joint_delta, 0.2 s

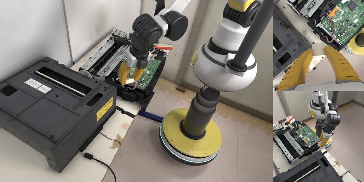R joints -58 40 139 -15 90 -85, 392 446 169, 22 -13 -97, -60 -80 -3, 38. Torso joints 149. Camera 186 1037 683, 20 -71 -67, -93 -35 10

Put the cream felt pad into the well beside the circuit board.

R539499491534507545499
